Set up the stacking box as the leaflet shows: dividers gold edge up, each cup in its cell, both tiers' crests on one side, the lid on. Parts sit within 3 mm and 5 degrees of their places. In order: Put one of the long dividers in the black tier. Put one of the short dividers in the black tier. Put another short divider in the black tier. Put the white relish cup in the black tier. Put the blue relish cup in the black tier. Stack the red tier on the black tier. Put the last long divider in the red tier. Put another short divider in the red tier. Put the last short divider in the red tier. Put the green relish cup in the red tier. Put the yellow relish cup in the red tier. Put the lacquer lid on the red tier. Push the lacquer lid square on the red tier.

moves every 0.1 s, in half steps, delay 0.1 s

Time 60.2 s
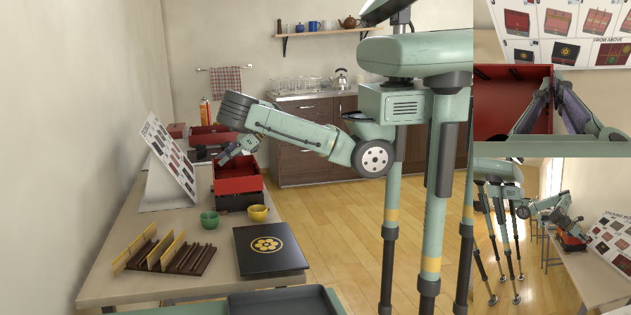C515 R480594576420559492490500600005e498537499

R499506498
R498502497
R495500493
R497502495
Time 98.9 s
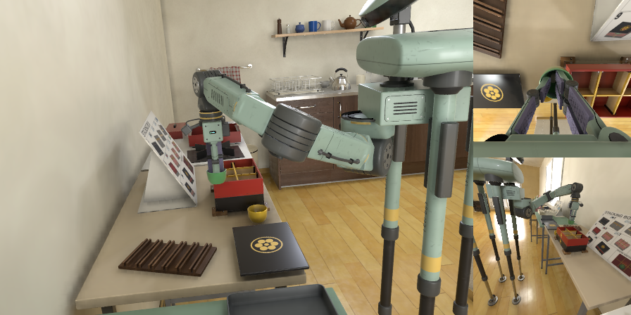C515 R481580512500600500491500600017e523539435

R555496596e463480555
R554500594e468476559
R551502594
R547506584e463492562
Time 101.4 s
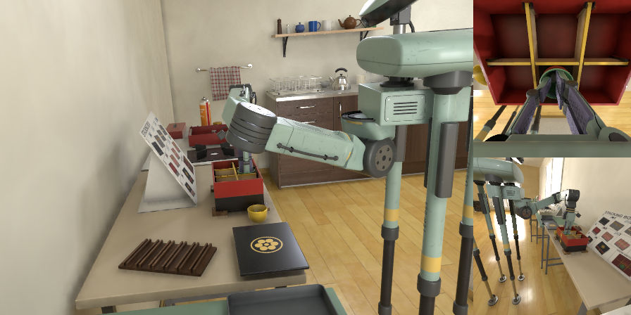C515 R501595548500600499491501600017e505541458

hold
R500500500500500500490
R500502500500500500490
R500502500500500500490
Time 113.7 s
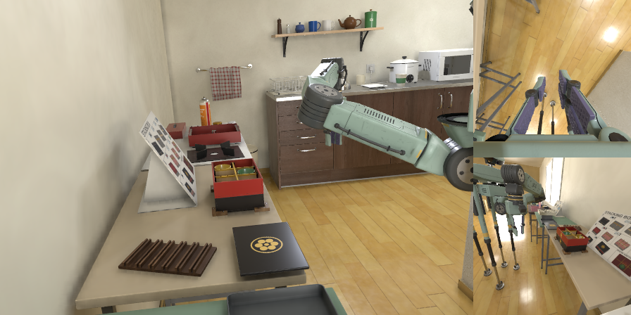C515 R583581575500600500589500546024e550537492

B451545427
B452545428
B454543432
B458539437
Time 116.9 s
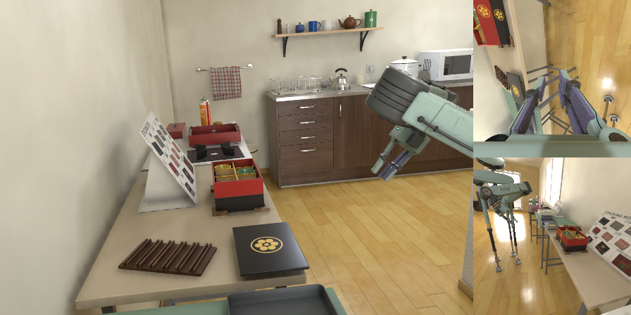C515 R595590510435576497576565502024e579526446

R412512440499498533500e474520450
R412514437499498533500
R414512436498498536500
R414512433498498536500
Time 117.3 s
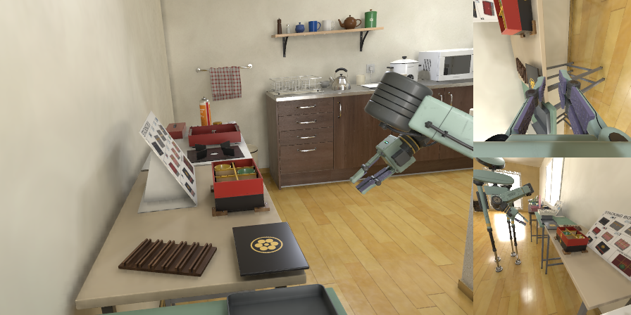C515 R576593497419558495558582502024e575528434

R417510434499498533500e492504447
R415512430499498533500e487520443
R417514431497498534500e489514449
R420514431497500534500e496506456
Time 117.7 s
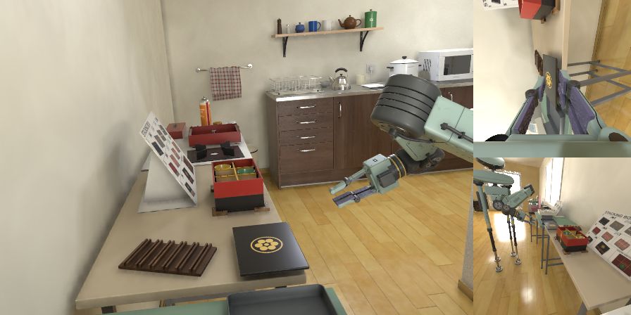C515 R558595483407536493536593502024e573528422

R430516439500500527500e490522454
R443522450501500519500e486532456
R463526468e492526474
R481524484500500503500e495518493
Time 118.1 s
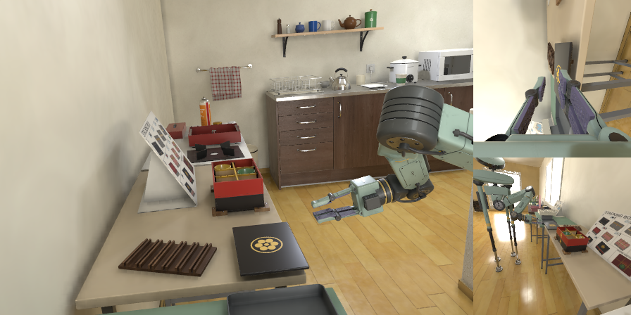C515 R545599471402520493520598502024e571532412

R494516495e496512501
hold
R500500500500500500500
hold
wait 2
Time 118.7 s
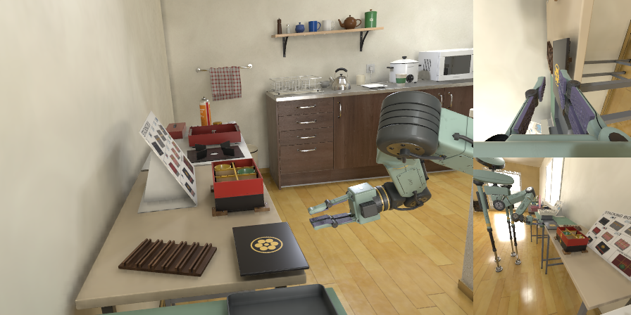C515 R543602470402519493519598501024e570534411

R494506495
R488512489
R480518482500498500500
R475522478e494526475
R472526478e491536460
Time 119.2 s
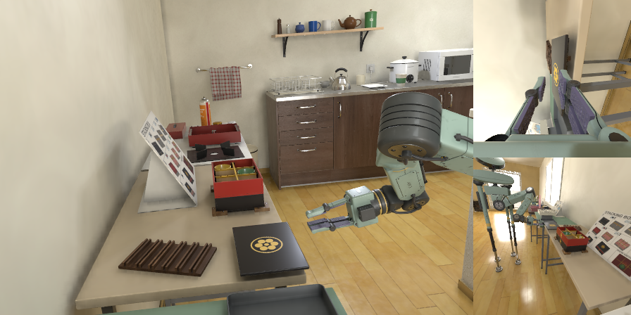C515 R541604468402519492519598502024e570535410

R473526475e496528466
R473522475e501514477
R475520478e502508482
R480518482500500500500e500514483
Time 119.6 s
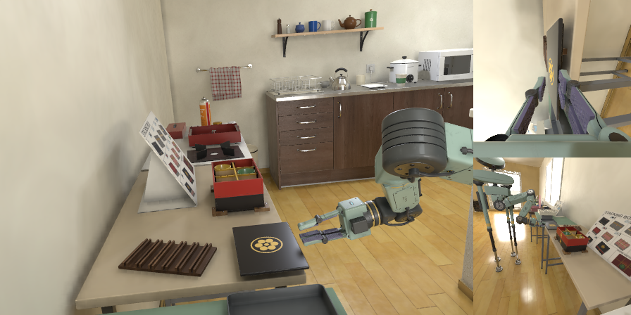C515 R535609463402519492519598502024e569540403

R484514484e498520477
R484508491e500520478
R483504497e501516480
R482500498e502508486
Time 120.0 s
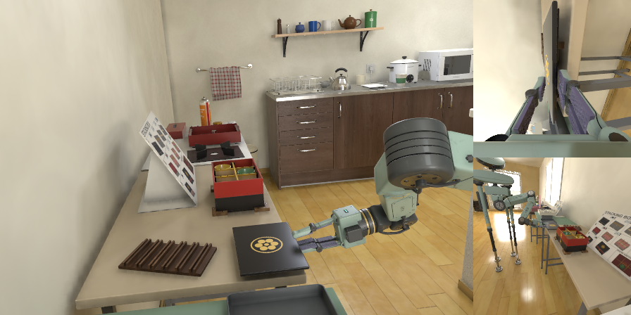C515 R531612460402519492518598502024e569544399

R482498498
R482500498
R482500498
R489494498
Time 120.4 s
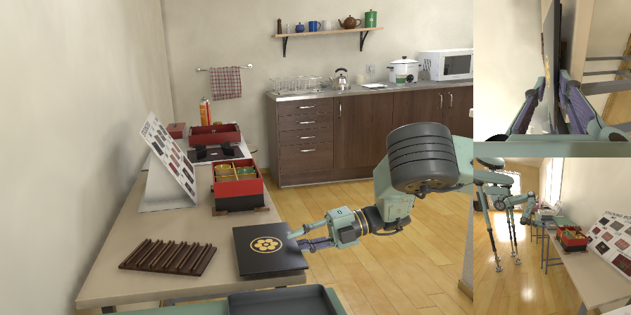C515 R527612460402519492518598502024e569545396

R496486501
R500484500
R500486500
R498490501
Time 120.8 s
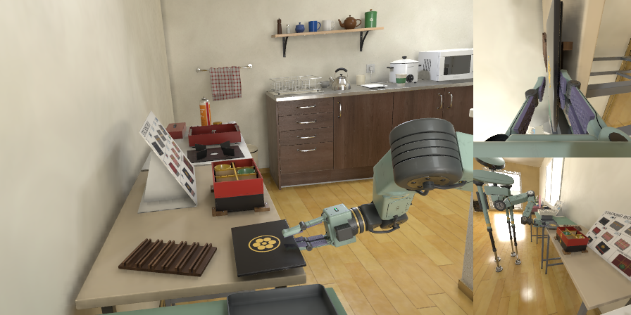C515 R526610459402519492519598502024e570543395

hold
hold
R500500500500500500476
hold
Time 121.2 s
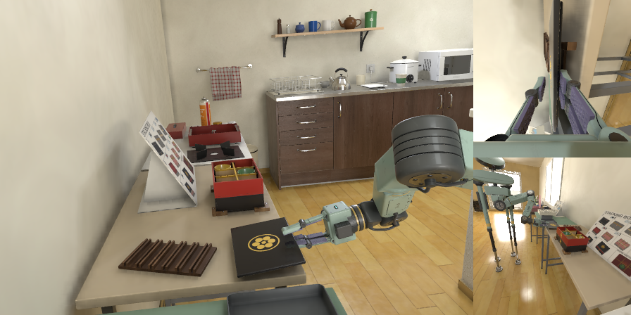C515 R525609460402519492519598502024e571542395

hold
hold
hold
hold
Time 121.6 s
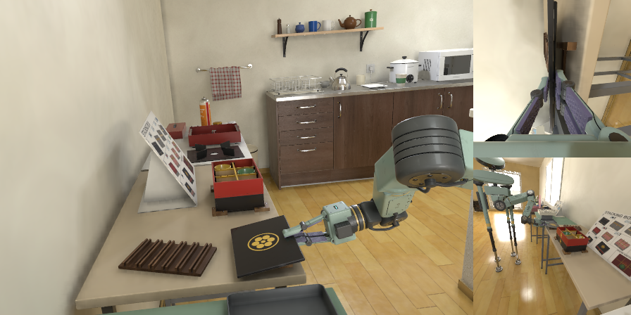C515 R525609459402519492519598502011e571542395

hold
hold
R500482500499500506500e500508490
R500460500498500511500e502512482
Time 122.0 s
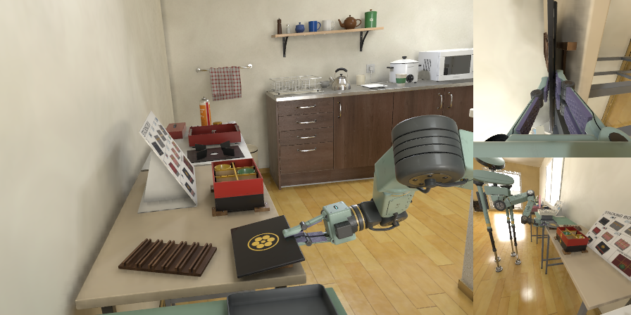C515 R525609459402519492519598502011e571542395

R499436498498500518500e506494488
R500422500497500524500e509478499
R500412510498500521500e509488491
R497410527499500516500e506488498
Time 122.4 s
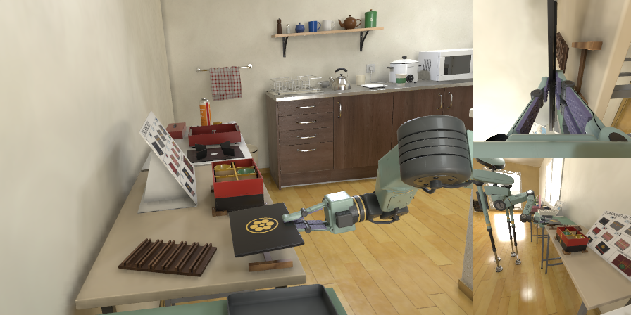C515 R525597460401508492508600500011e572540392

R491428557
R489450588
R489472606
R489482610498500501500e481504599
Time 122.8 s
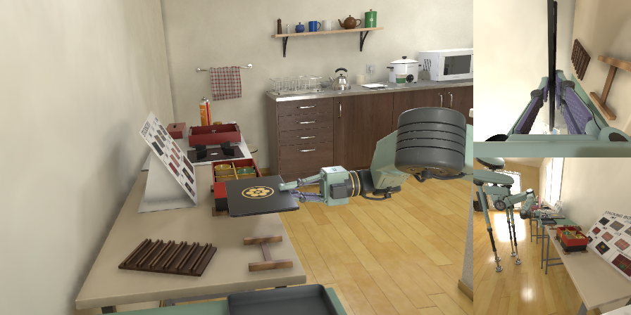C515 R524582471400501491501600500011e571538398

R488490608e487504600
R488494611499502498500
R486498610
R488498608
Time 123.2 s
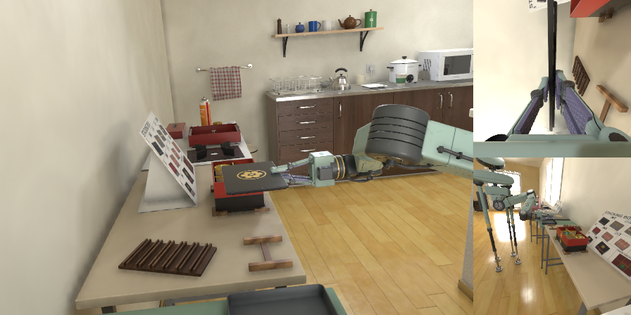C515 R521580494400502490502600499011e568540419

R488500608500502500500
R488500608
R488502611
R488504611500502500500
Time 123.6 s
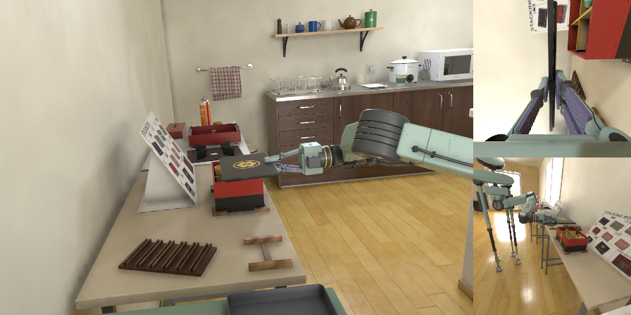C515 R518579517401503490503600499011e568546439

R486510610e531524600
R487514604e540514596
R490522590
R492532572
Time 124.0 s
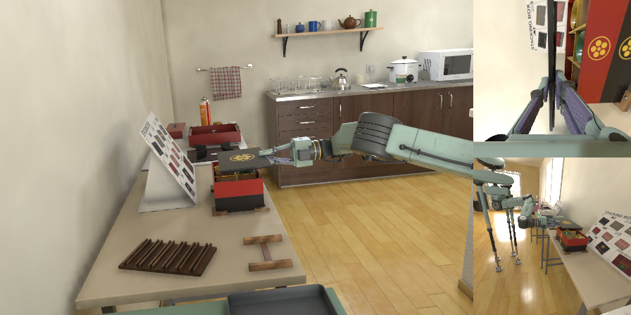C515 R515581540401503490503600499011e575551461

R494536543
R498530518
R498518504
hold
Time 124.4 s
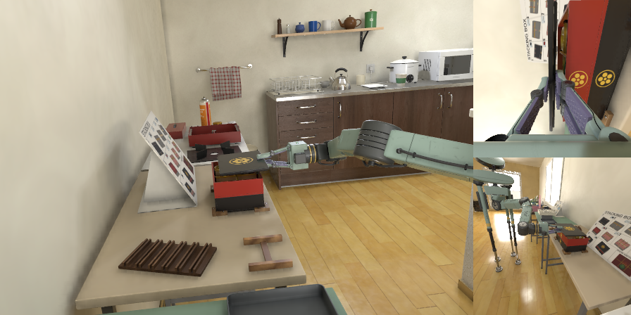C515 R515588551400503491503600499011e579558471

hold
hold
hold
R503498498
R508498497500498503500
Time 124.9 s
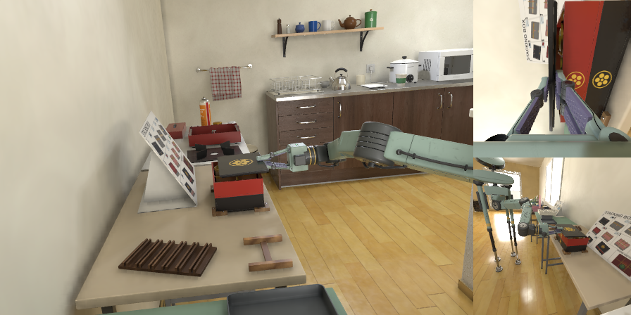C515 R514589551400503491503600499011e579559471

R506500498
R502504499
R499508498
R500508500
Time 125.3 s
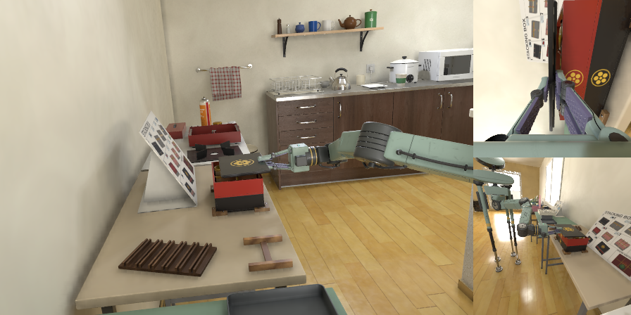C515 R515589550401502490502600499011e579559471

R500508500
R501506502
hold
R501500504
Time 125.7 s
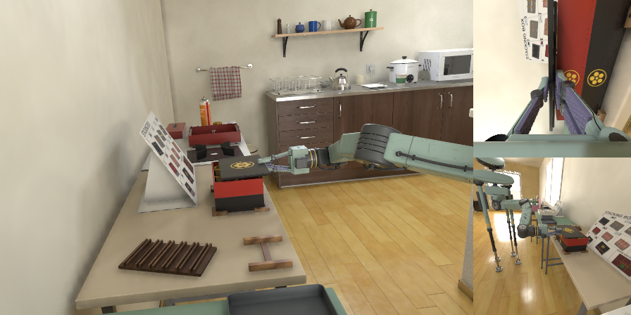C515 R515591551401502490502600499011e579560471

R501500504
R500502503503500500500
R500502500
R500502497503500500513
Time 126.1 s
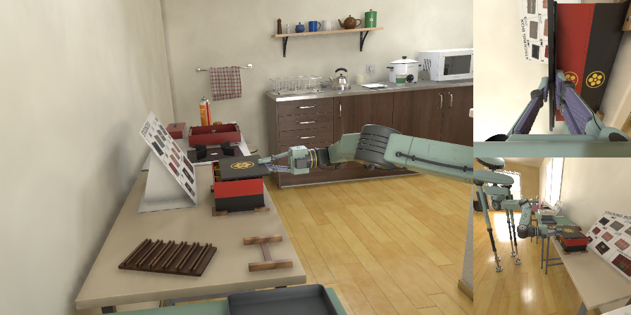C515 R515592551401503490503600500011e580561472

R502502499
hold
R500502500
hold
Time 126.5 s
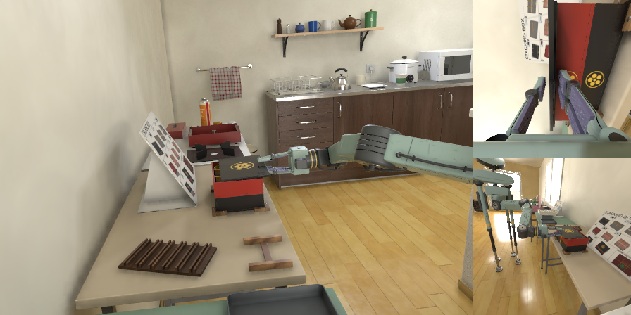C515 R515592551401502490502600501024e580561472

hold
R506500501
R513500501
R520500501
R523500501
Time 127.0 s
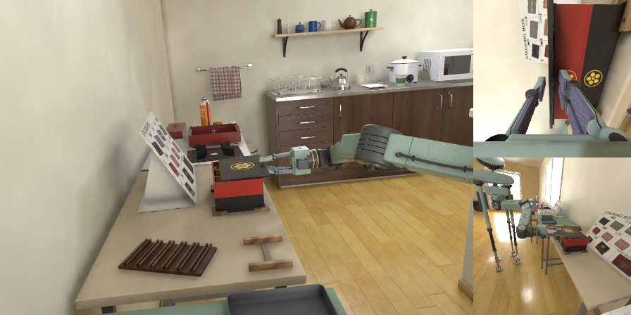C515 R517592551401502490502600500024e580561472

R521498502
R519494503
R514486502500502503500
R508482501497502507500
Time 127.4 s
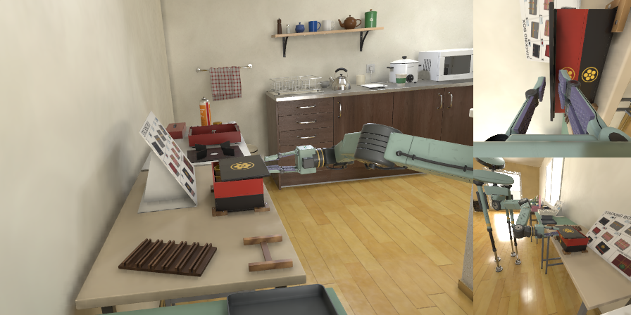C515 R522591551400502490502600500024e580560472

R500480500
R497482500
R492486499
R487494499
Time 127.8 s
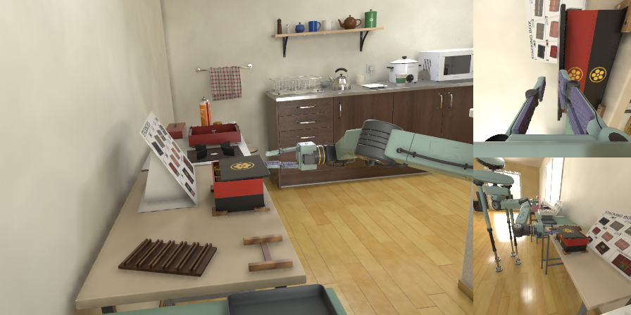C515 R522587551400499491499600499024e580558472

R484500499
R482500498
R482500498
R483500497
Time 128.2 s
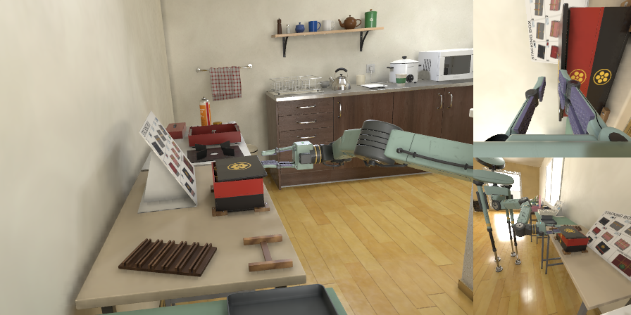C515 R518587551400499491499600499024e580558471

R486500498
R487500499
R490500500
R494500499
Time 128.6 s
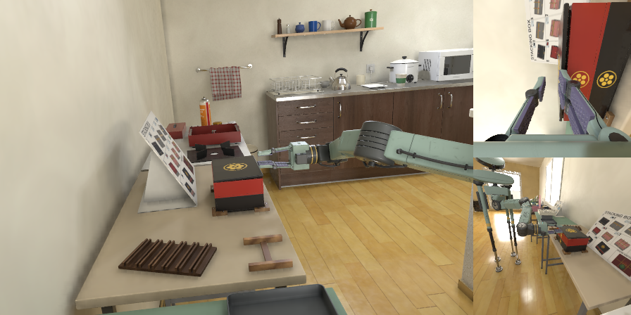C515 R515587551400499491499600499024e579558471

R497500500
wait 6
R506500501
R516496501501500502516
R524486503
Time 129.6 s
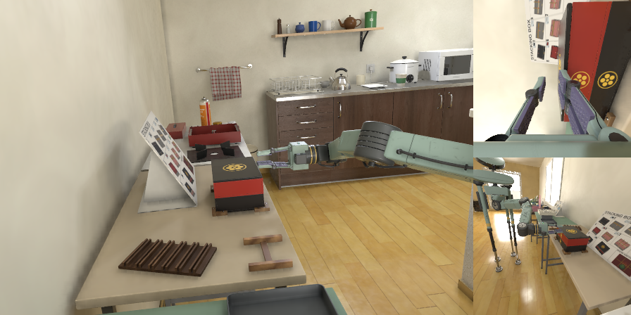C515 R515587551400499491499600499024e579558471

R529474504500500500540
R534456503499500498540
R533442501500500500540
R526438502500500500537e510456498
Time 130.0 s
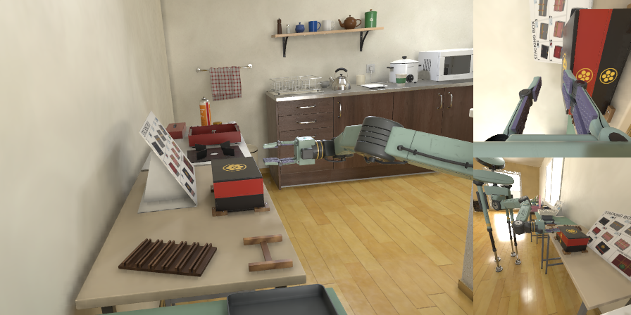C515 R521581552400499492499600499043e580555471

R519440503
R514454502
R508474501
R503490500
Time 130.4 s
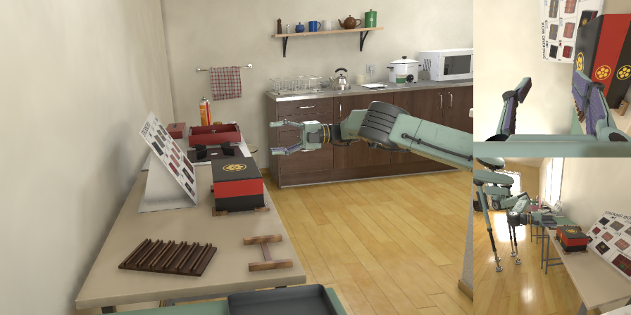C515 R526569552400499492499600499079e582547470

hold
hold
hold
hold
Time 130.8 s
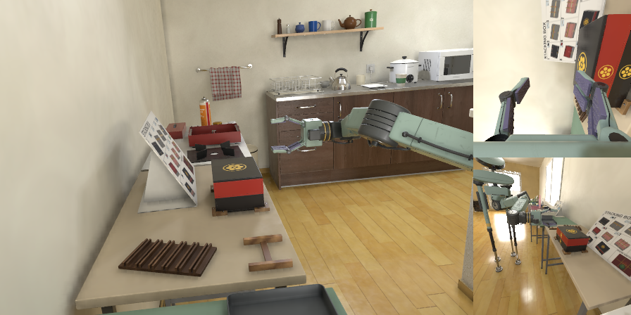C515 R526568552400499492499600499080e582546470

hold
hold
hold
hold
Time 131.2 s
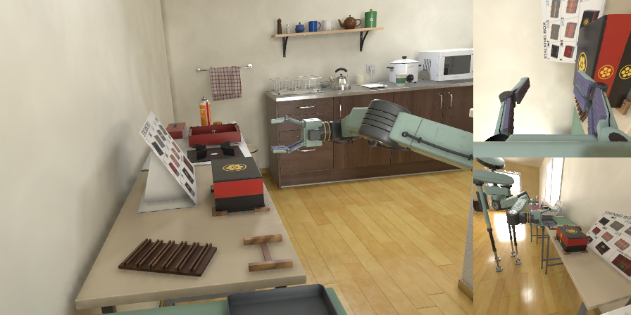C515 R526568552400499492499600499080e582546470

hold
hold
hold
hold
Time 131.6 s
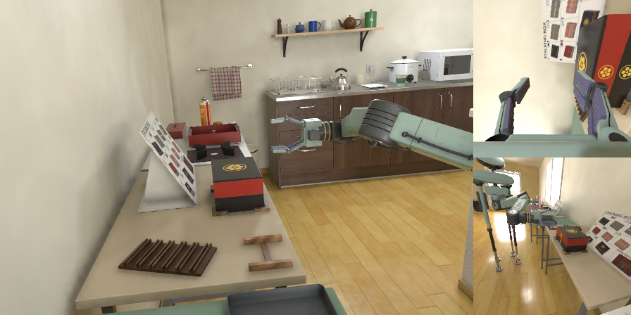C515 R526568552400499492499600499080e582546470

done
